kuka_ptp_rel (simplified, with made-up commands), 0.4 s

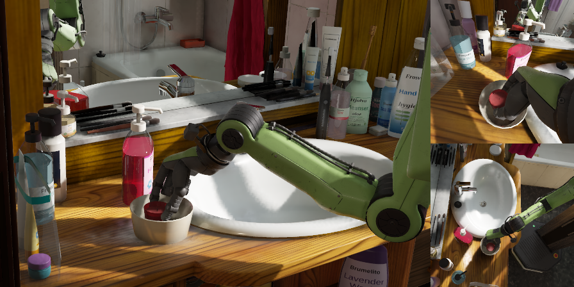R joints 8 9 107 -75 57, 550 -207 890, 28 37 -89, 71 -70 -7, 26, tips 14 18 124, 15 74 125, 6 45 63, -10 43 56. Torso joints 758. Camera 103 865 1477, 29 -88 -37, -94 -33 5

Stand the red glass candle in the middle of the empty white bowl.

PTP_REL {A1 -0.48, A2 -0.09, A3 -1.64, A4 2.10, A5 0.01}
GRIP(11.0)
